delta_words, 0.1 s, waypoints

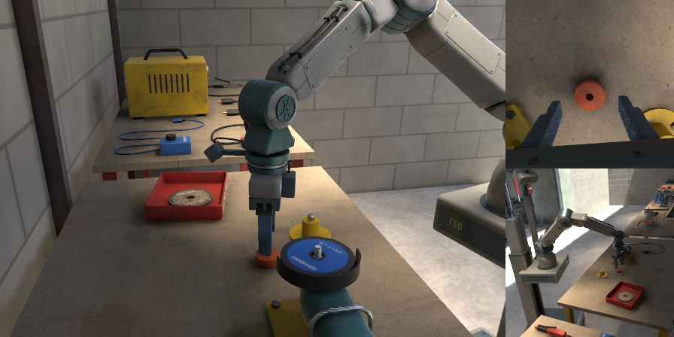R 22 369 640, 0 100 0, 11 0 99, 66. Camera 424, 0 36 93, 100 1 0

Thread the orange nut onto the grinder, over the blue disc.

R down 33 tipaway 0
